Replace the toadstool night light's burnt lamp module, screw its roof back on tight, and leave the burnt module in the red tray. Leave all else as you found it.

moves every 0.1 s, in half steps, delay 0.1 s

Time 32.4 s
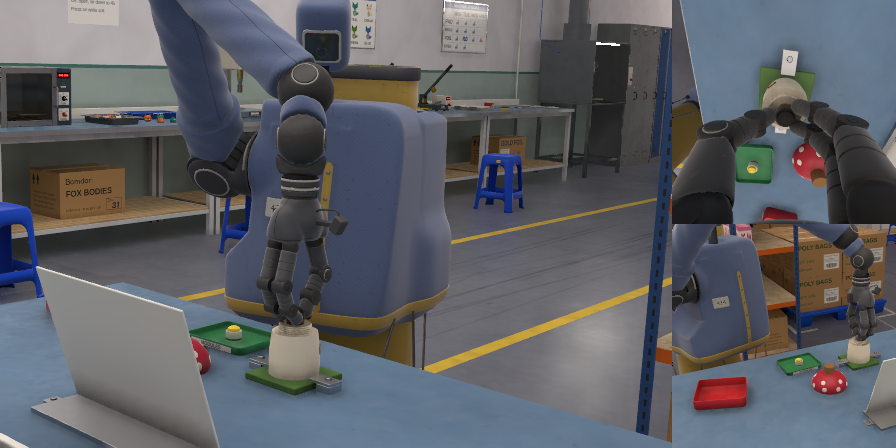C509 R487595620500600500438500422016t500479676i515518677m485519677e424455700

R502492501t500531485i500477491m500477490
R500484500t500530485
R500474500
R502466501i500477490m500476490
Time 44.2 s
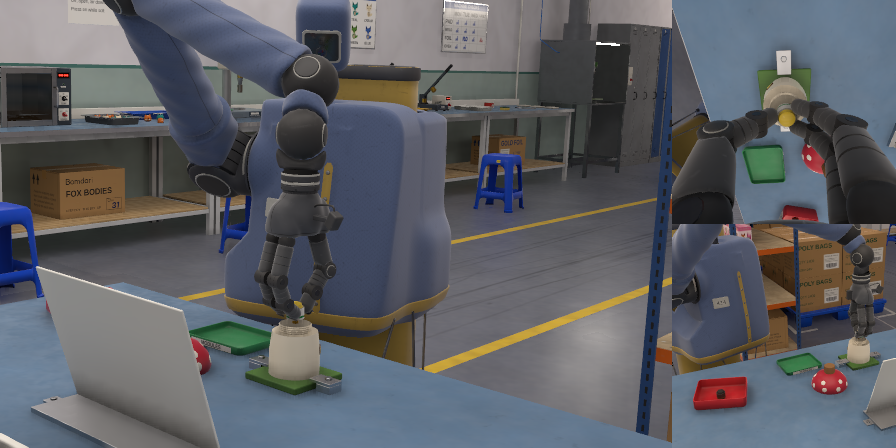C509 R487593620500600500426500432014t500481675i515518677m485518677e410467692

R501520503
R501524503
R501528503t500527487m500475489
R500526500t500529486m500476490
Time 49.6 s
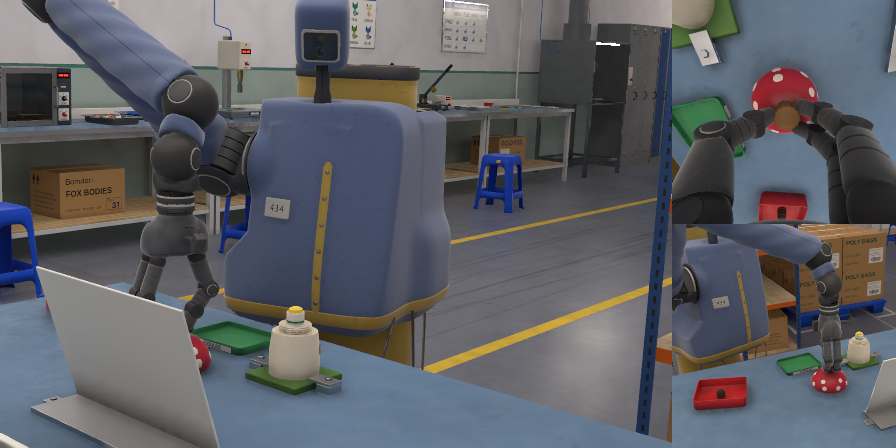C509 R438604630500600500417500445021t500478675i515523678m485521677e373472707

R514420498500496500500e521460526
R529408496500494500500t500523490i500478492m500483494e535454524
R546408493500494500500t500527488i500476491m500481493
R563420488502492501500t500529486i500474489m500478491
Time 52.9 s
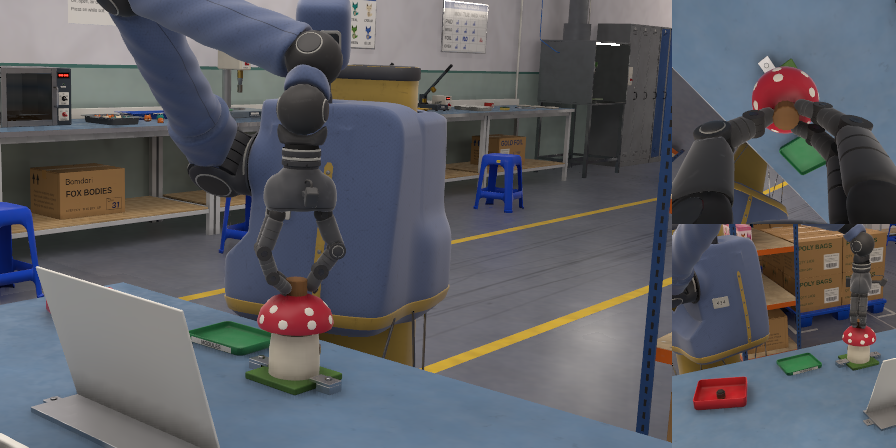C509 R487584620500600500402500482021t500477675i515522677m485520676e407469692

R502504496501604498500t500525489i500478492m500485495
R501504498500602500500t500524490i500479492e486534478
R501504498500602500500t500523490m500486495
R501504498500600500500i500480492
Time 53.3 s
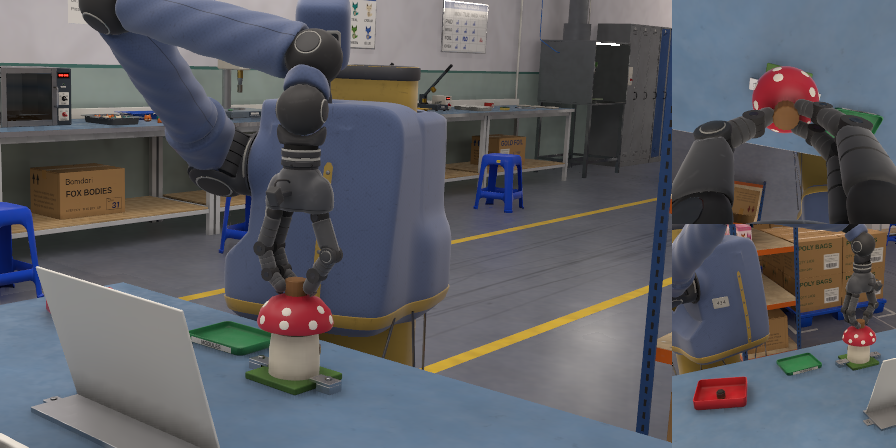C509 R487584619500600500421500562021t500477675i515522677m485520677e403476687

R499502497500600500500t500523491
R499502497500602500500m500487496
R498502499500600500500e488530483
R498502499500594500500t500522491
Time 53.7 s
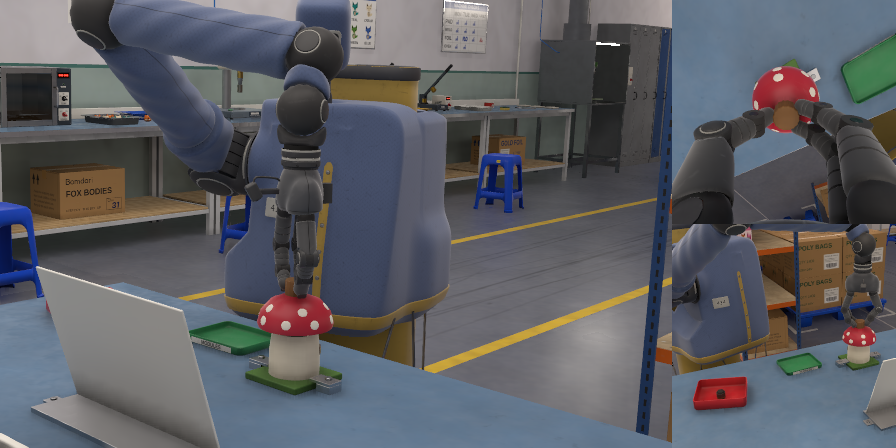C509 R487584619500600500483500599021t500477676i515523677m485520677e400483683

R498502499500590500500e498504499
R497502501500588500500e503494504
R499502502499588502500t500521492i500480493m500487496
R499502502500590500500e493516492
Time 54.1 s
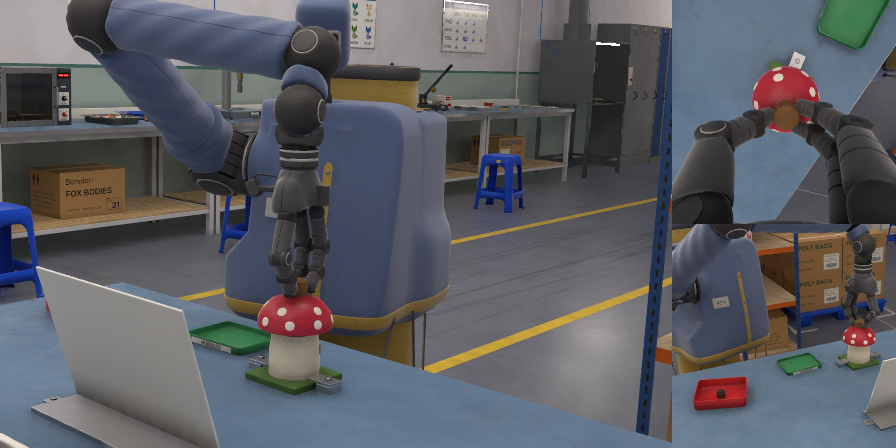C509 R487584619500600500548500588021t500477676i515523677m485520677e399484683

R499500502500590500500e501496503
R498500504500588500500t500520492i500481493m500488496
R498500504499588502500t500519492e495514493
R498500504502588501500i500482493m500489496e501502498
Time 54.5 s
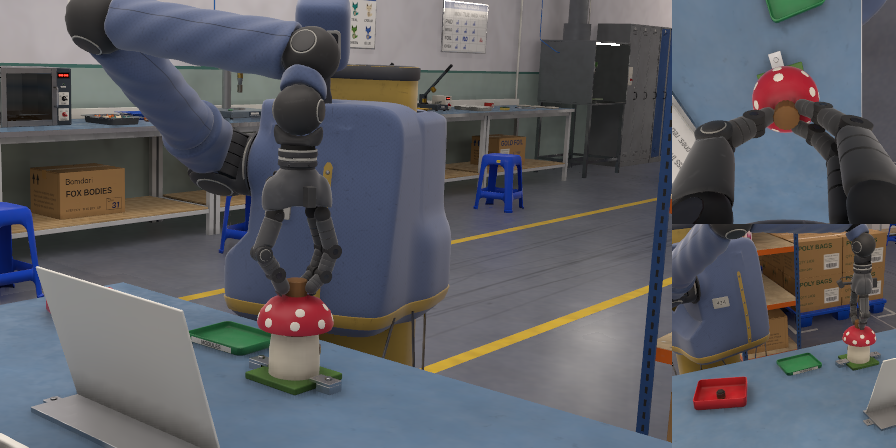C509 R486584619500600500591500541022t500478676i515523677m485521677e398485683

R500500504502590501500t500518493e505490504
R500500504500590500500
R500500504500590500500e497506496
R500500504500588500500e505492504
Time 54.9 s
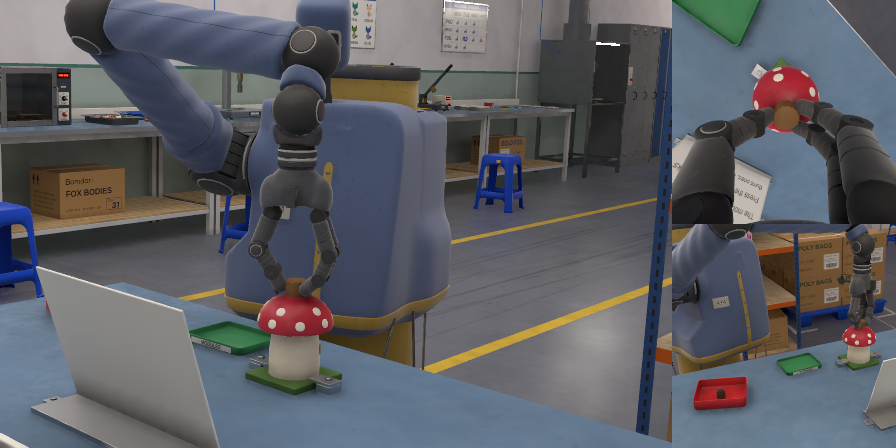C509 R486584619500600500599500486022t500478676i515523677m485521677e398485683

R503500504500588500500
R503498504500590500500e498516490
R503500504502588501500t500516494i500484495m500490497e506494501
R503500504502576501500t500507498i500493498m500496499e516466517
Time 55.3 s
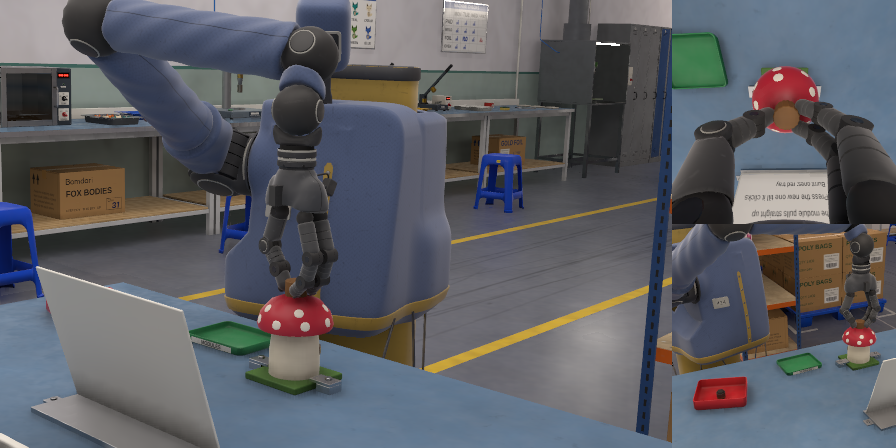C509 R486584620500600500564499423022t500478676i515523677m485521677e397486683

R503500504500560500500t500499500i500501500m500501500e518456522
R503500504500536500500t500498500i500502500m500502500
R502500501500514500500t500497500i500503500m500503500e506490505
Rt500496500i500503500m500503500
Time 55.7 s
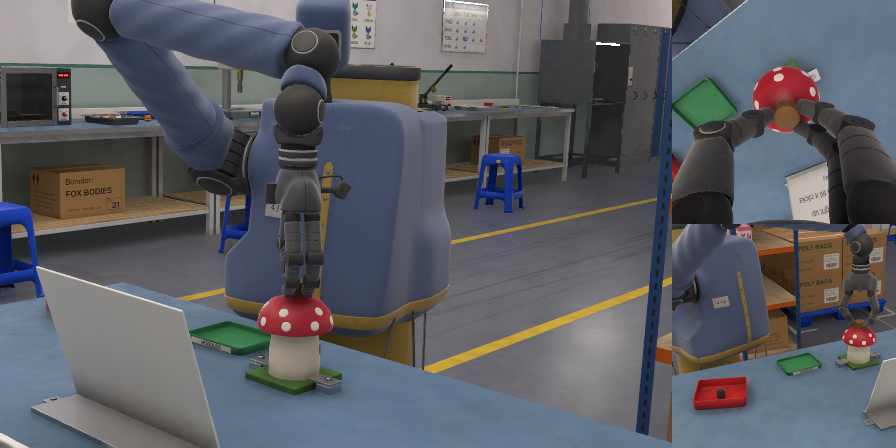C509 R486584620500600500525500403026t500476676i515526678m485523677e400478686

Rt500494500i500505500m500506500
Ri500503500
hold
R504498502500488500500m500502500e506488505
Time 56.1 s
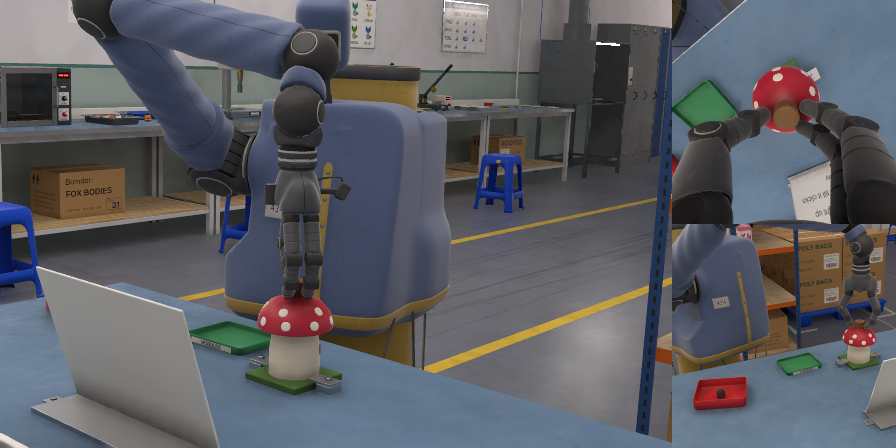C509 R486584620500600500524500403036t500470676i515530678m485528677e401478687

R504498502500466500500m500501500
R502496501499440502500m500501500e515474514
R500498500500418500500m500500501
R503498499500404500500m500500501e520470518
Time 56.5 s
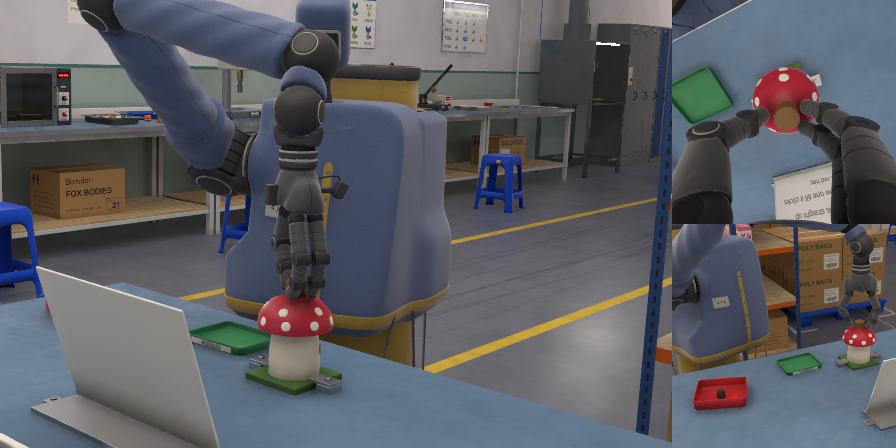C509 R486584620500600500546500411038t500469676i515530678m485530677e403474689

R503500499500400500500t500499500
R503496499500400500500e524468520
R502498501500398500500
R503498499498396499500e527468522
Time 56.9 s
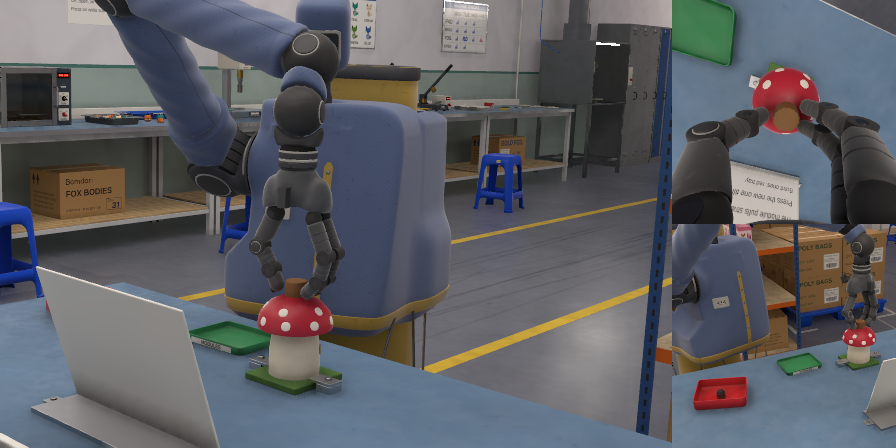C509 R486584620500600501593500464039t500469676i515530678m485530678e408467693

R504498500500396500500
R503496499500396500500
R503498499500394500500e533470520
R503498499498394499500
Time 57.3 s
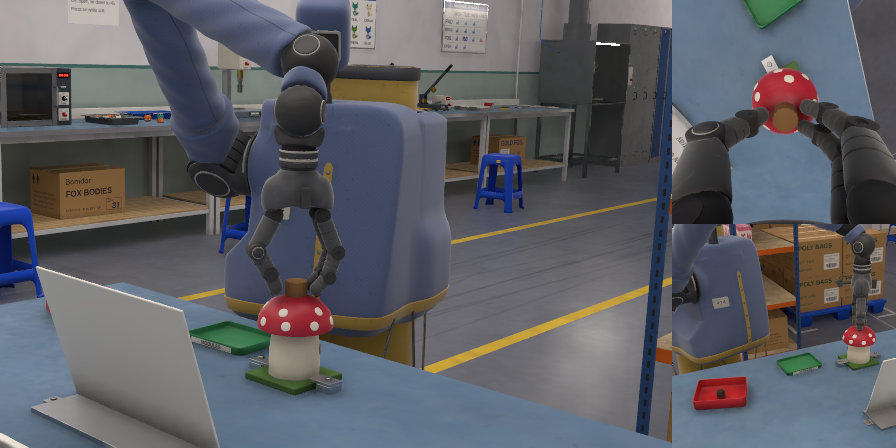C509 R486584619500600501592500539039t500468676i515530678m485530678e414460698

R506498501498394499500e538470523
R504498500500392500500
R504498502500390500500
R504498502500390500500e543474525
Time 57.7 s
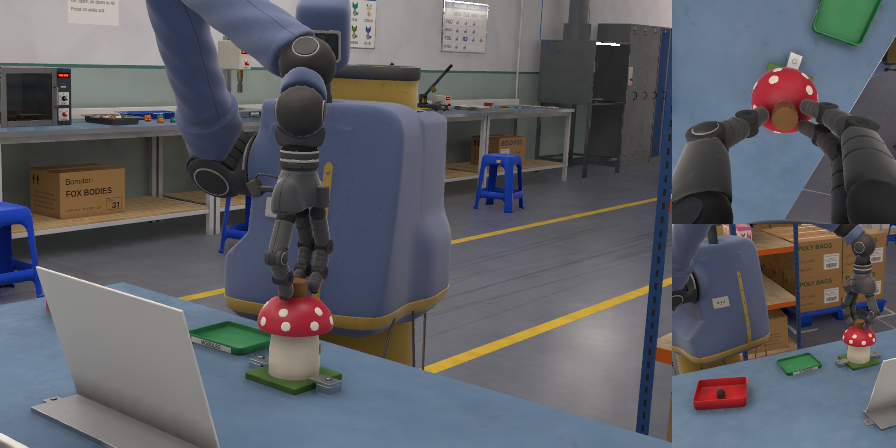C509 R486584619500600500537500593039t500468676i515530678m485530678e423453704

R502496501498390499500
R504498502498390499500
R503498504500390500500e549478523
R504498502500390500500
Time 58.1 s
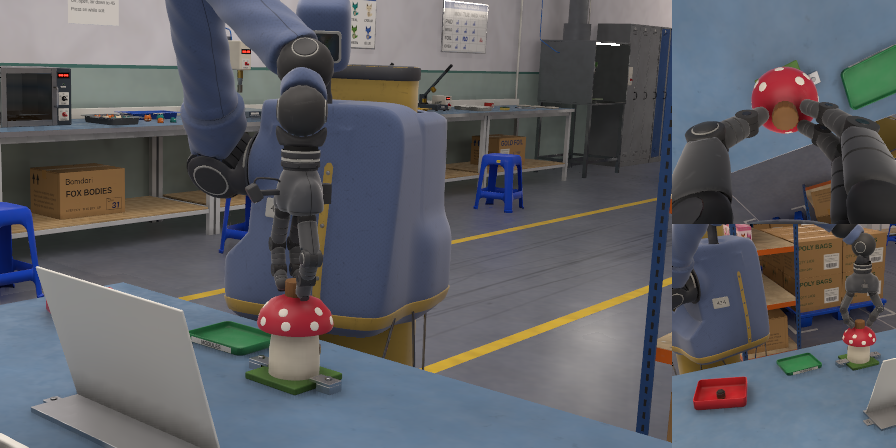C509 R487584619500600500457500590039t500468676i515530678m485530678e432447709

R504498502500390500500
R503498504500390500500e552484521
R503498504500400500500
R501496503501410498500e510498503
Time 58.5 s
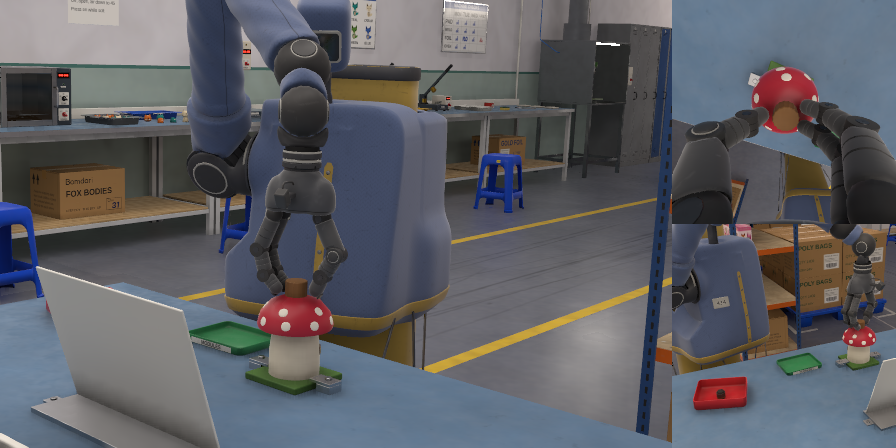C509 R487584619499600500405499531039t500468676i515530678m485530678e444443715

R501498503501414498500e493502497
R499498502499414497500e498502499
R501498503498416499500m500499500e506500501
R503496504500426500500t500508500i500491500m500495500e499502497
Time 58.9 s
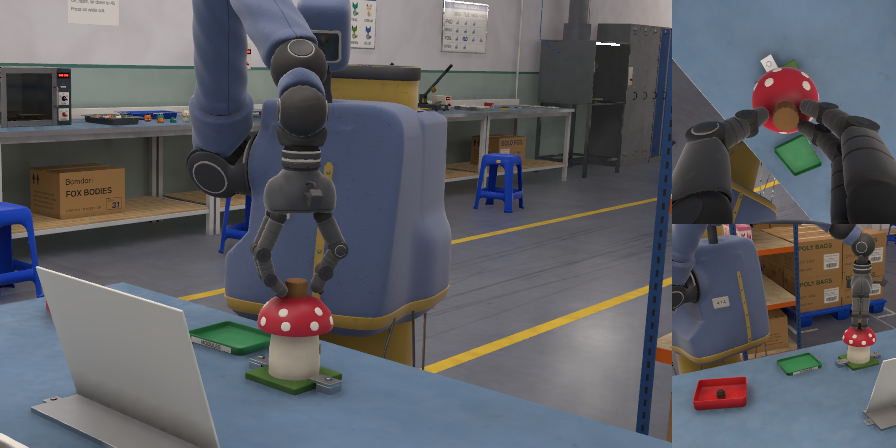C509 R487584620500600500406500466039t500468676i515530678m485530678e446442717

R501496503500438500500t500510500m500495500e485506490
R499498502500458500500t500504500i500496500m500495500e481508489
Rt500504500m500495500
Rt500506498i500495498m500495498
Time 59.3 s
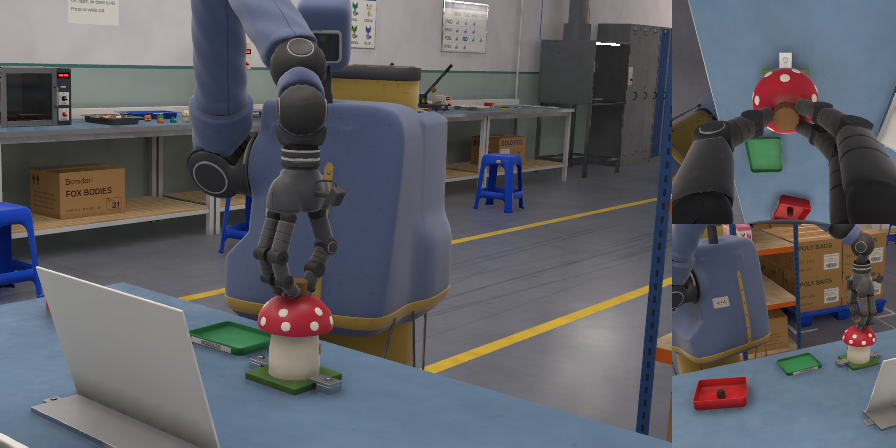C509 R487584620500600500429500430027t500475676i515524678m485526678e444442716

Rt500518493i500486495m500487495
Rt500520492i500484495m500485495
Rt500518493i500486496m500487496
hold
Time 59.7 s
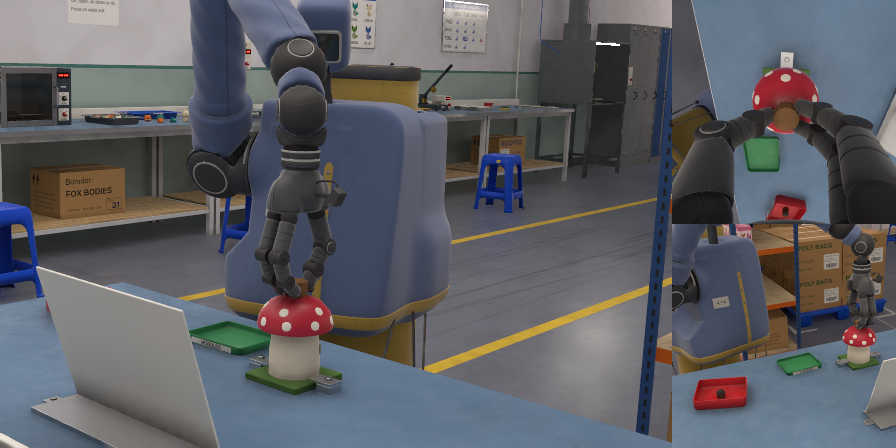C509 R487584620500600500432500427022t500477676i515522677m485522677e444442716

R499498502t500517494
Rt500516494i500487496m500488496
Rt500517494
Rt500519492i500486495m500487495
Rt500521492i500484495m500485495
R499498502500504500500t500521491e491504491
R499496502500524500500e470510483
R499496502500550500500
R500496500500578500500t500520492m500486495
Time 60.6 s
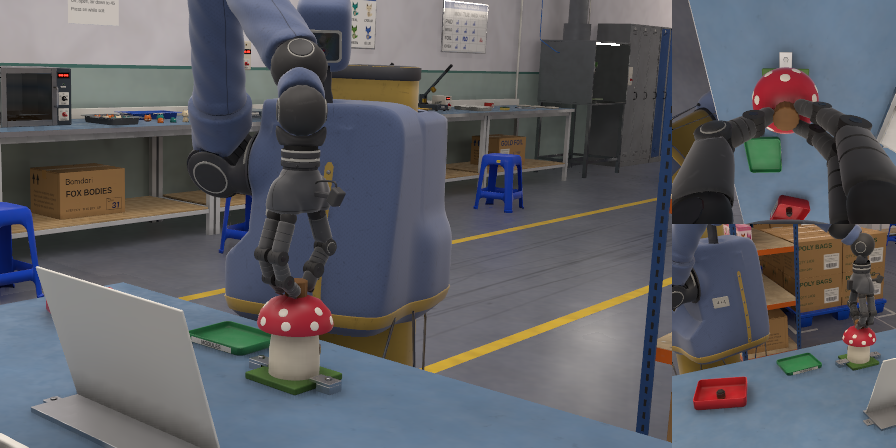C509 R487584620500600500429500429022t500477676i515522677m485522677e442442715

R500498500499594502500
R500496500500602500500
R500496500500604500500t500519492i500486495m500487495
R500496500500604500500
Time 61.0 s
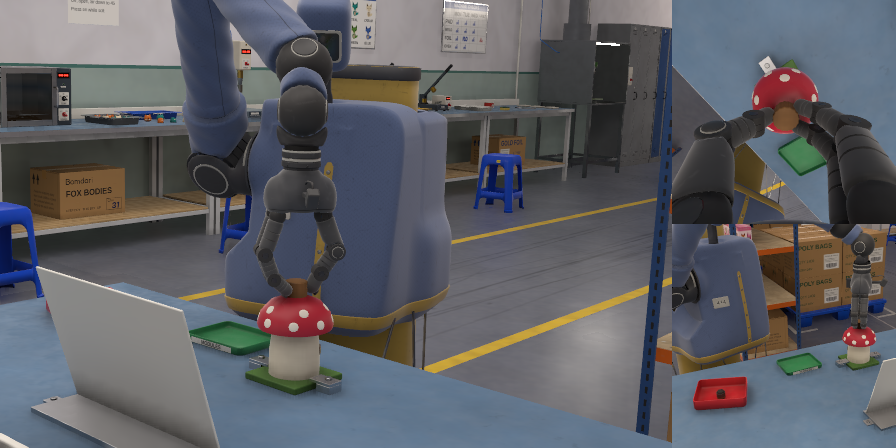C509 R487584619500600500401500489022t500477676i515522678m485522677e432446710

R500496500500604500500m500488496
R500496500502604501500e465530472
R498496499502604501500
R499496502500602500500
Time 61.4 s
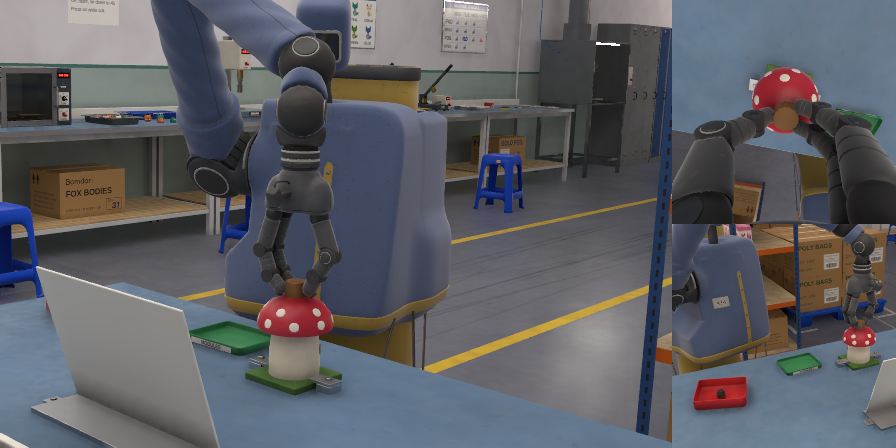C509 R487584619500600500421500561022t500477676i515521677m485522677e423452704

R497496501500602500500
R497496501500602500500e468532474
R499496502500602500500
R498496504500604500500
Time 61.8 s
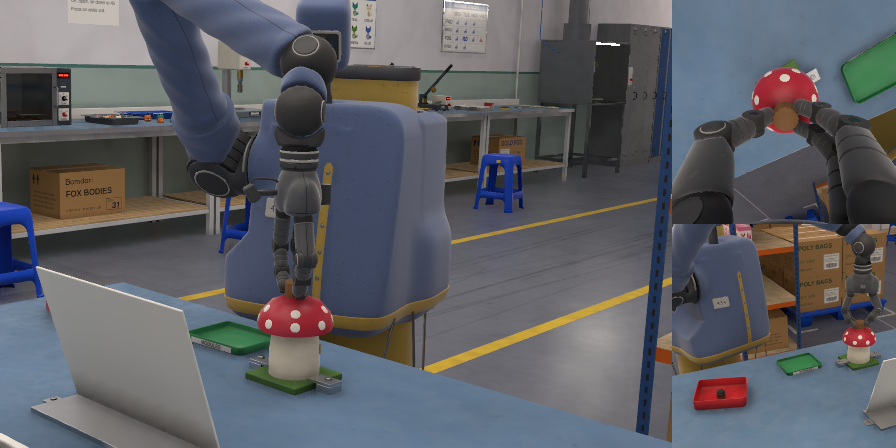C509 R487584619500600500484500599022t500477676i515522677m485522678e415459699

R498496504502604501500e475536474
R498496504502604501500
R498496504500602500500
R498496504500602500500e477534478
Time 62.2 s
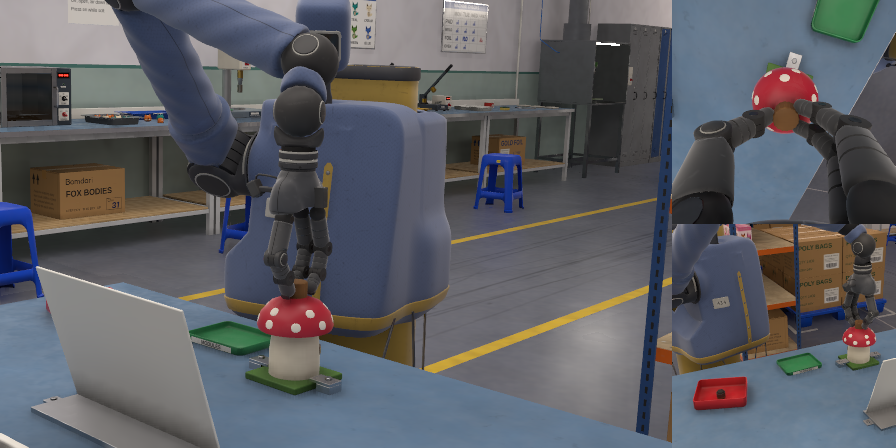C509 R486584619500600500557500582022t500477676i515522677m485522678e408466694

R500494504500602500500
R500494504502602501500
R500494504502602501500e484532479
R500496504500604500500
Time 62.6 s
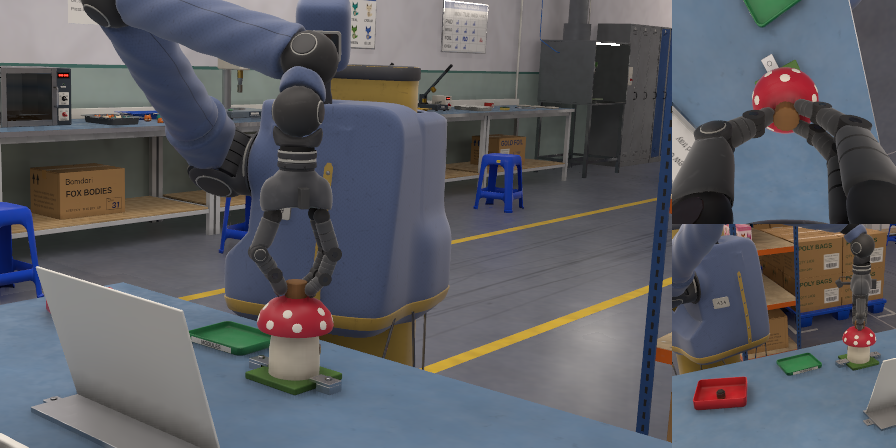C509 R486584619500600500598500521022t500478676i515522678m485523678e403474689

R502494505499602502500
R503494504500600500500e491530482
R503496504500596500500t500513495i500488496m500489496
R503494504500580500500t500504499i500496499m500496499e506496501
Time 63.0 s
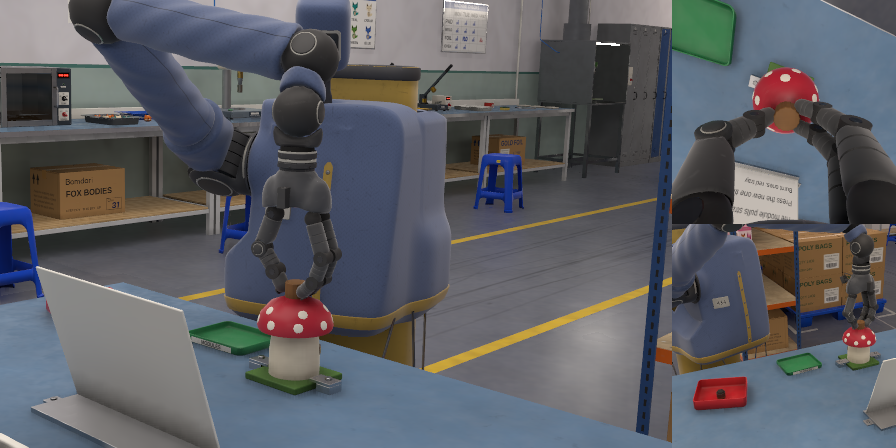C509 R486585620500600500590500456022t500478676i515523678m485523678e399480686

R502494501502558501500t500499500i500501500m500501500e520470514
R502494501501532503500t500498500i500502500m500502500
R502496501t500497500i500503500m500503500
Rt500496500i500503500m500503500
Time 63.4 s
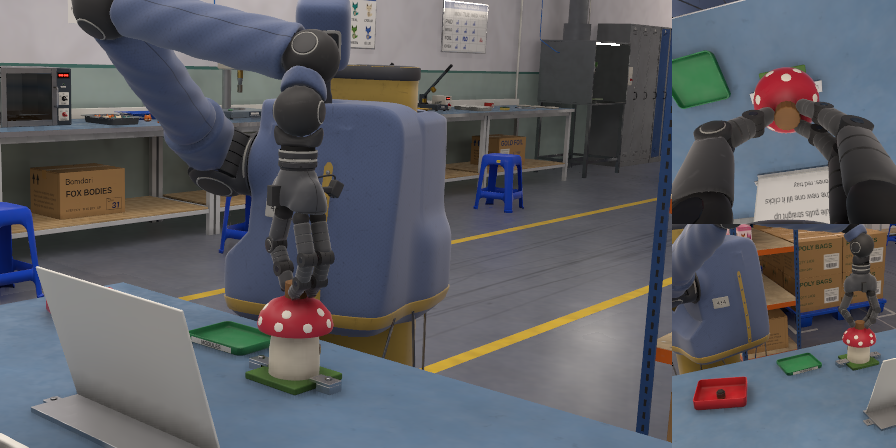C509 R486584620500600500554500416026t500476676i515525678m485525678e401478687

Rt500494500i500504500m500504500
Ri500504500
Ri500502500
R506498501t500498501
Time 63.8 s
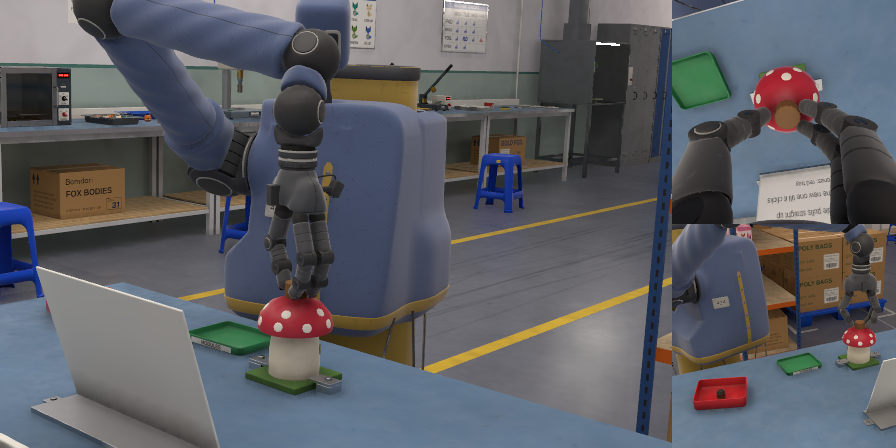C509 R486584620500600500554500416036t500470676i515529678m485529678e401478687

hold
hold
hold
R504500502500476500500e511476514
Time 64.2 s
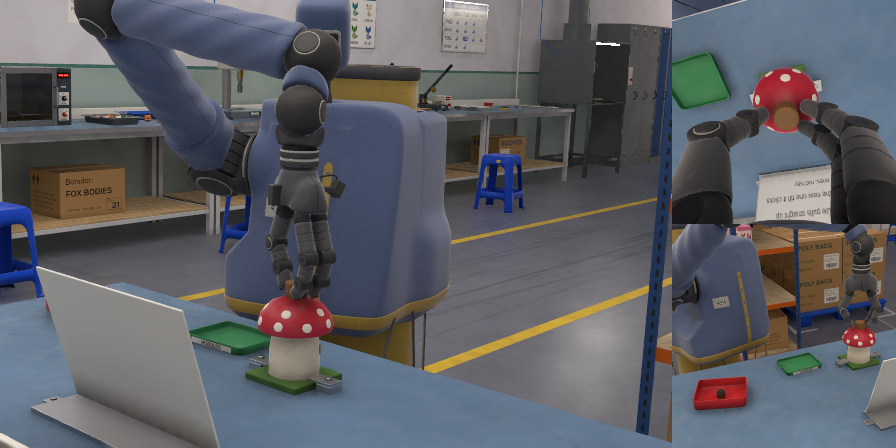C509 R486584620499600500554500416039t500468677i515530678m485530678e402478687

R502500501500450500500
R502496501500426500500e516470519
R501498498500408500500
R501498498500398500500e520470518
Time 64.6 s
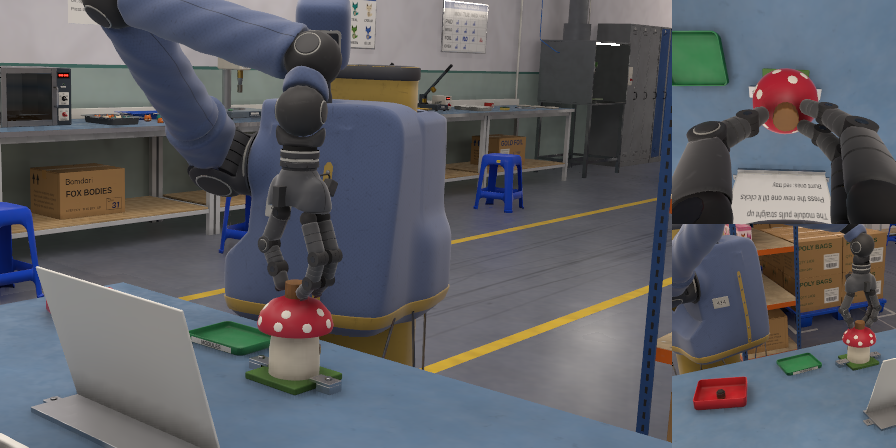C509 R486584620500600500578501438039t500468677i515530678m485530678e405472690

R503498499500398500500
R502498501500398500500e524468520
R503498499498398499500
R503498499498398499500e527470522
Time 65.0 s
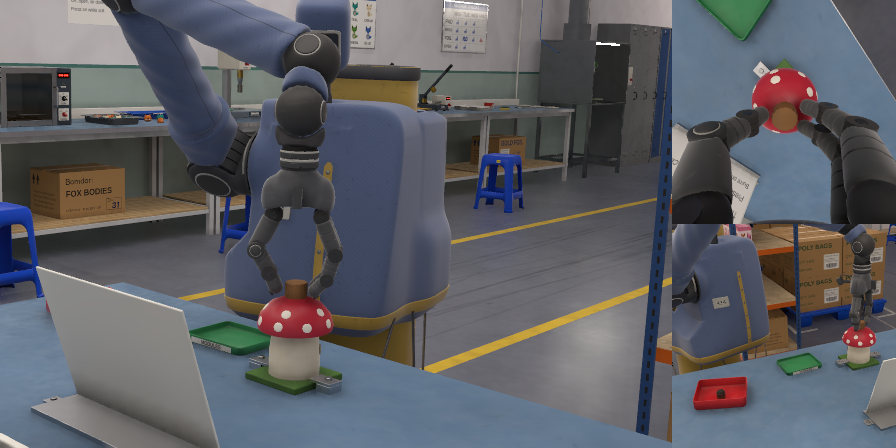C509 R486584620500600500600500508039t500468677i515530678m485530678e410465694

R503500499500398500500
R503498499500398500500
R504498500500398500500e534470521
R504498500500396500500
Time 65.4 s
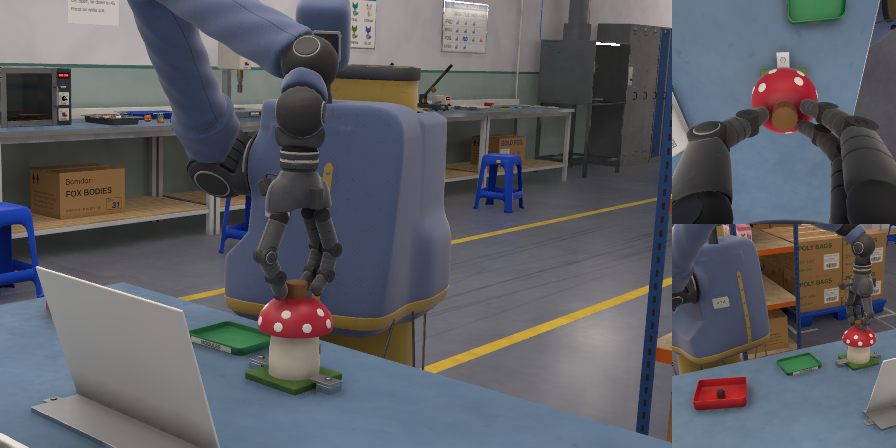C509 R486584619500600500567500574039t500468677i515530678m485530678e416459699

R504496502500396500500
R504498502498398499500e538474523
R504498502498398499500
R504498502500398500500
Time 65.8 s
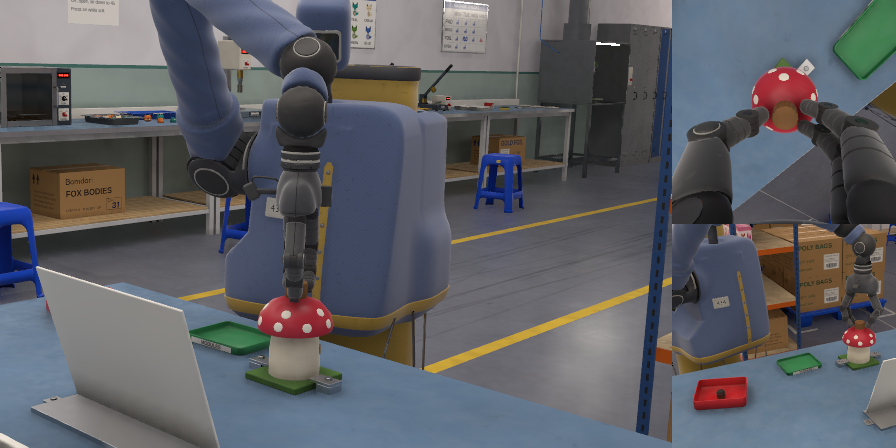C509 R487584619500600500497500600039t500468677i515530678m485530678e424452705

R504498502500398500500e543478521
R504498502500398500500
R503498504500398500500
R503500504500398500500e543484521
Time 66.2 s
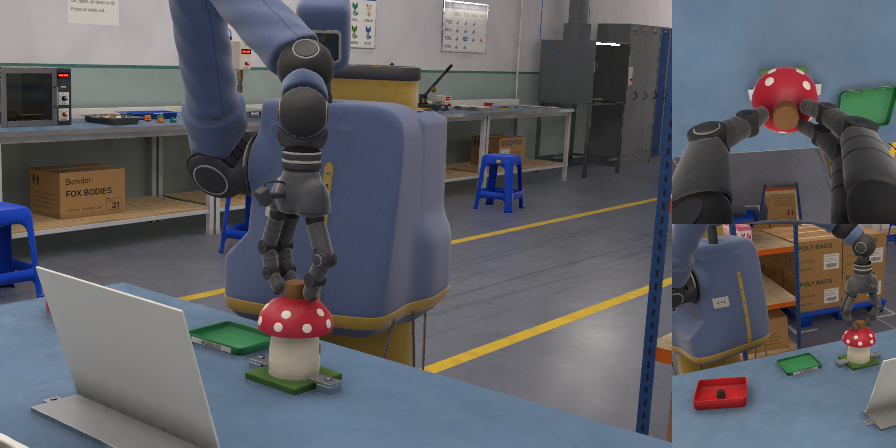C509 R487584619500600500436499577039t500468677i515530678m485530678e434446710

R501498503498400499500
R501498503500404500500e544486519
R501498503501412498500
R501498503501414498500e516498503
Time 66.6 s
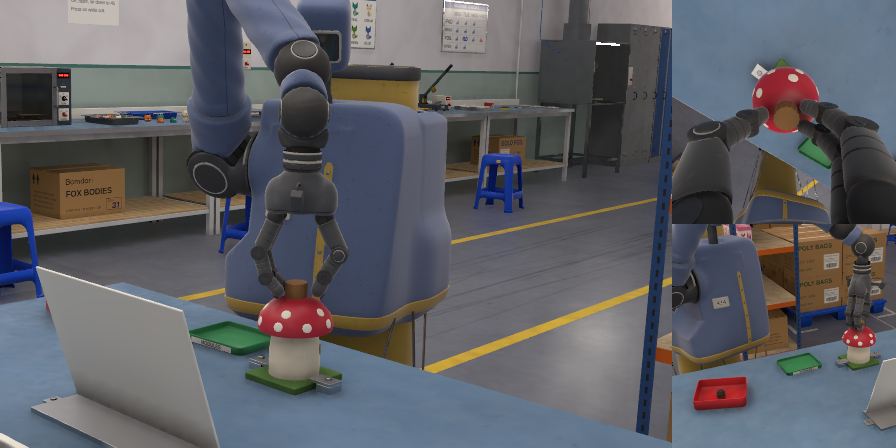C509 R487584620499600500401499513039t500468677i515530678m485530678e444443715

R501498503500414500500e499502497
R501498503500420500500t500506500i500494500m500495500e490504493
R501498503500432500500e478506490
R501498503500450500500t500506500i500494500m500495500e475508488
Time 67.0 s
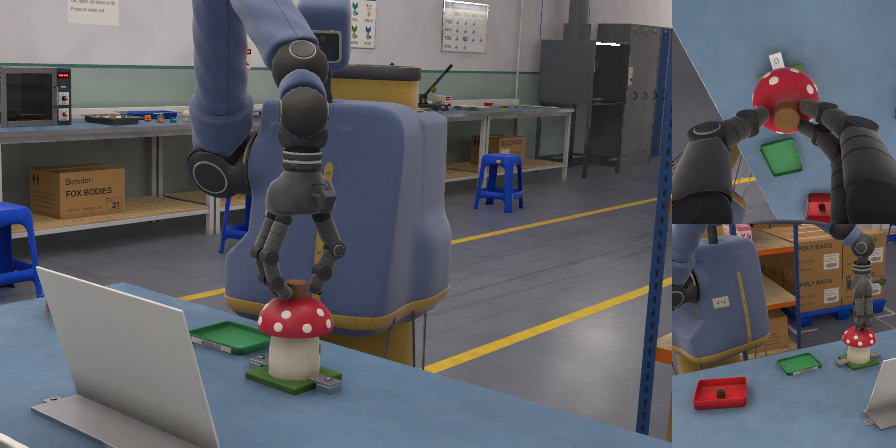C509 R487584620500600500417500445037t500470677i515529678m485529678e446442716

R501498503500474500500t500505500i500494500m500494500
R502498501500492500500t500505498i500496499m500497499
Rt500512495i500491497m500492497
Rt500518492i500486494m500487495
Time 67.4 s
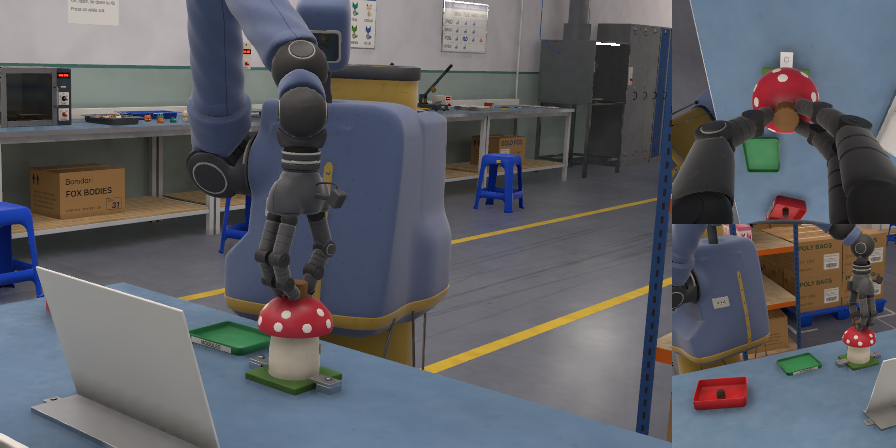C509 R487584620500600500432500427025t500476677i515524679m485524678e443443715

Rt500517493i500487495
Rt500518493i500486495m500487495
R501494503t500519492m500486495
R499494502i500485495
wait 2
R502494501500522500500e472512484
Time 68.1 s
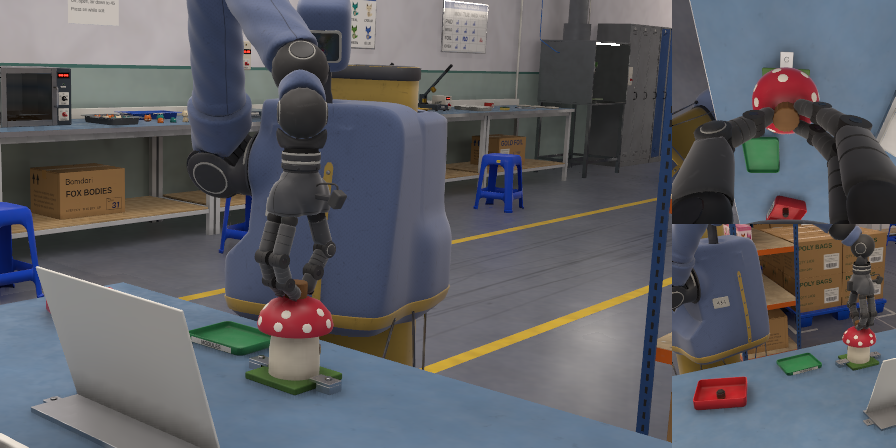C509 R487585620500600500432500427022t500477676i515522678m485522677e443443715

R502494501500550500500
R500494500500576500500
R501494498500594500500
R501494498500602500500
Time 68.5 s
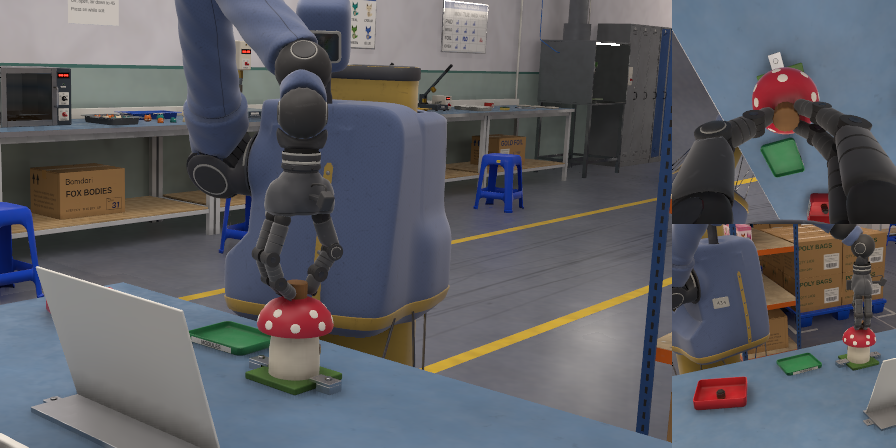C509 R487585620500600500408500460022t500477676i515522678m485522677e436445712

R501494498500604500500
R500494500500604500500
R500494500500602500500e462526473
R500494500500602500500
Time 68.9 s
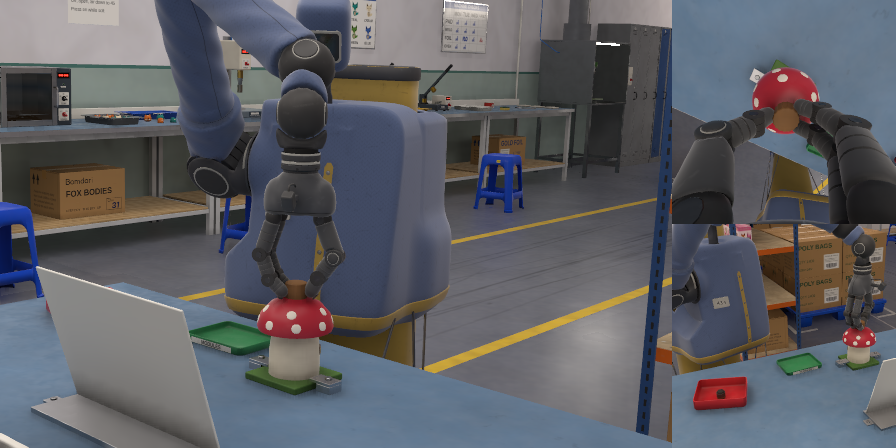C509 R487585619500600500406500535022t500477676i515522678m485522677e425451706

R500494500500604500500t500518493i500487495m500487496
R500494500500602500500
R499494502500602500500e470532475
R499492502500604500500
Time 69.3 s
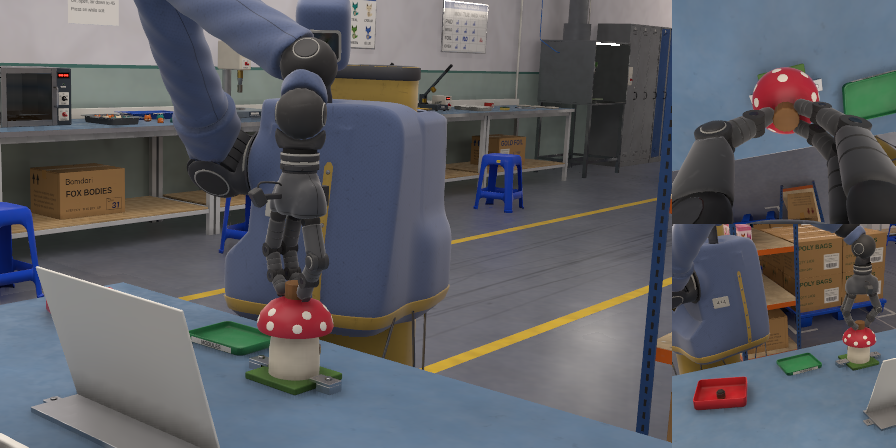C509 R487585619500600500448500585022t500477676i515522678m485522678e417457700

R499494502502604501500
R499494502502604501500t500517493
R499492502500604500500m500488496e475532477
R498494504500602500500i500488496e476530480
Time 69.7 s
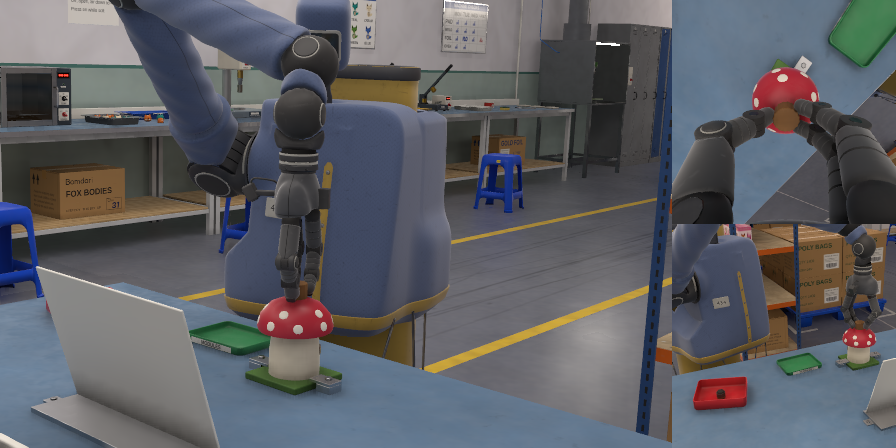C509 R486585619500600500531500595022t500477676i515522678m485522678e410465695

R500494504499602502500t500516494
R500492504502604501500
R500492504500604500500e481534480
R500492504500602500500e484530481
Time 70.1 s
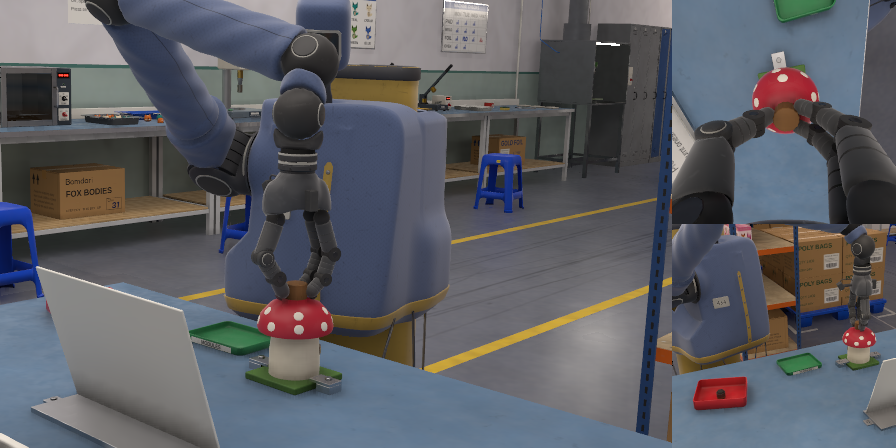C509 R486585619500600500588500548022t500477676i515522678m485523678e405472690

R502492505500602500500e487532481
R503494504500600500500t500514495m500489496e487532481
R503494504500600500500i500489496
R503492504502598501500t500513495
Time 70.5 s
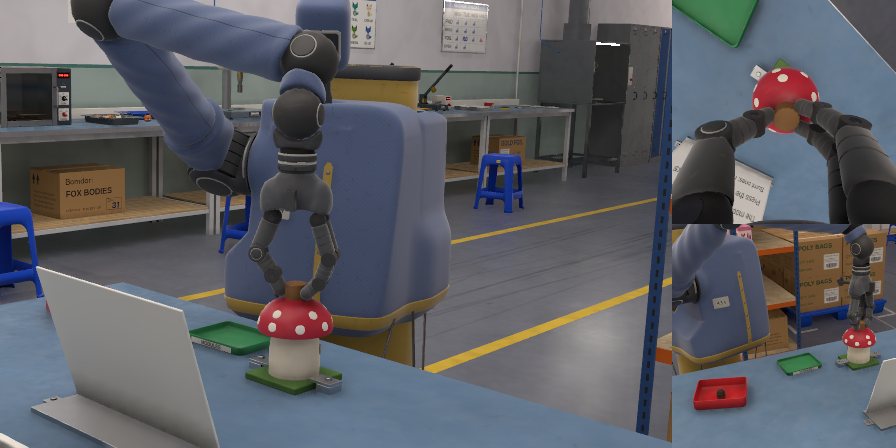C509 R486585620500600500597500475023t500477676i515523678m485523678e400478687

R503494504502596501500t500511496i500490497m500491497e494526486
R504494502500584500500t500505499i500496499m500496499e503500499
R504492502500564500500t500499500i500501500m500501500e512474512
R502494501500536500500t500498500i500502500m500502500e514474513
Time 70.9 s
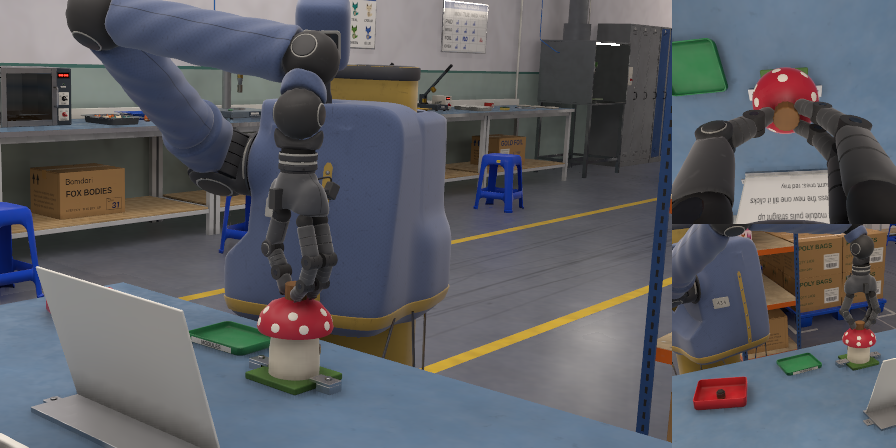C509 R486585620500600500562500421024t500477677i515523678m485523678e399482684

R502494501500514500500t500497500i500503500m500503500
Rt500497500i500504500m500504500
Rt500494500i500506500m500505500
Ri500504500
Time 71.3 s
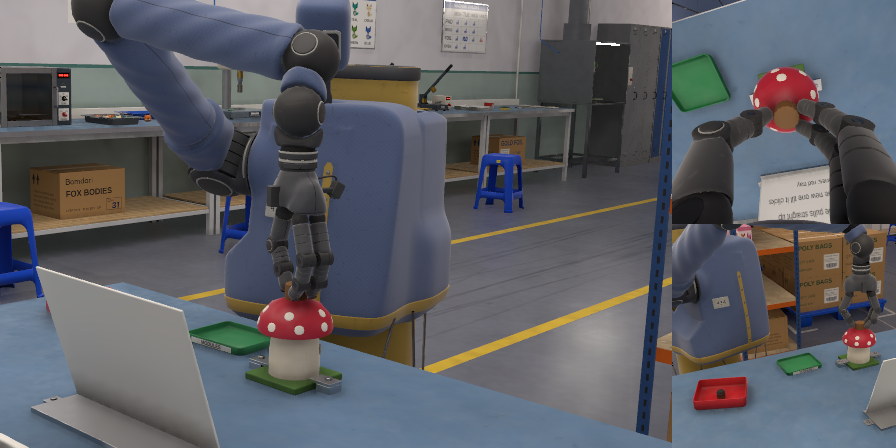C509 R486585620500600500552500415032t500473677i515527679m485527678e401479686

Rm500502500
R504500502
R504500502
R504500502
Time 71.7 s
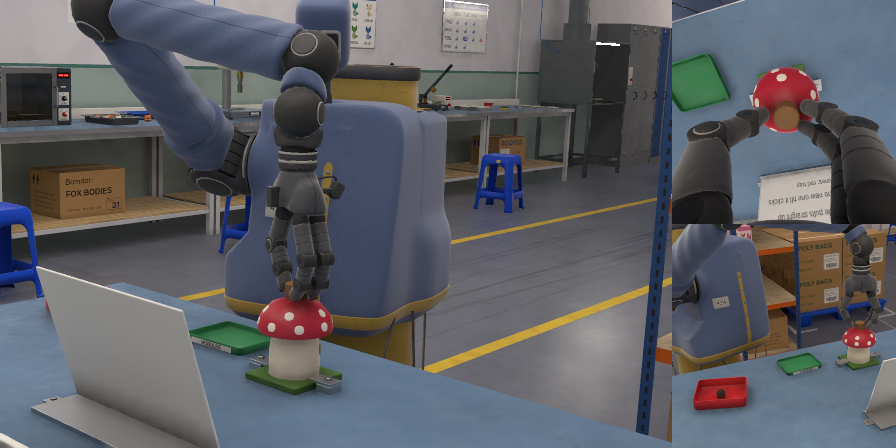C509 R486585620500600500553500415039t500469677i515530679m485530678e401479686

hold
hold
R502498501500476500500e513480511
R502498501500450500500
R502496501499426502500e517470515
